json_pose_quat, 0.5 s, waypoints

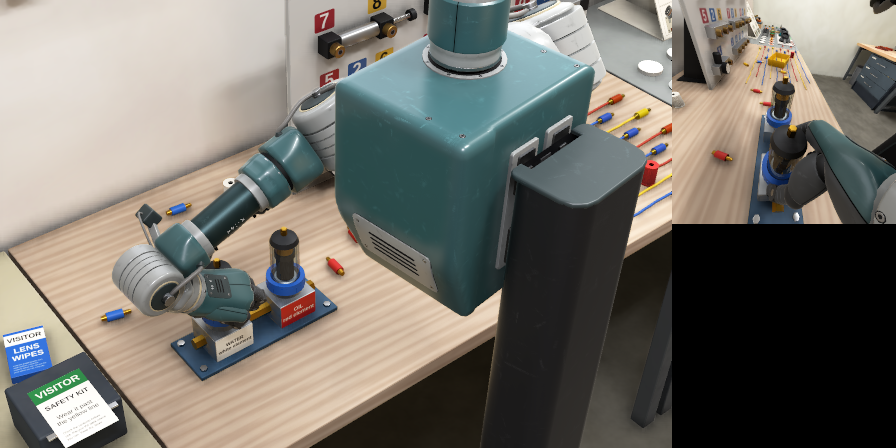R 420 39 79, 39 -21 -89, -46 -89 1, 51, tips 15 12 124, 24 78 125, 7 79 126, -10 42 56, -22 42 51. Base. Camera -480 708 1136, 55 -55 -63, -71 -71 1
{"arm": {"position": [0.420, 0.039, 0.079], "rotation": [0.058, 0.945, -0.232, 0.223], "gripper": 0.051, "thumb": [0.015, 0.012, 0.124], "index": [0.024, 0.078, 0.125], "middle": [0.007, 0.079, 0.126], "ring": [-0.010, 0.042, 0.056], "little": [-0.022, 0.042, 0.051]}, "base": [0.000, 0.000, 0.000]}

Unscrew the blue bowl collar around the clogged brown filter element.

{"arm": {"position": [0.417, 0.036, 0.079], "rotation": [-0.048, 0.953, 0.201, 0.222], "gripper": 0.036, "thumb": [0.016, 0.036, 0.120], "index": [0.022, 0.067, 0.123], "middle": [0.006, 0.066, 0.123], "ring": [-0.011, 0.042, 0.056]}}
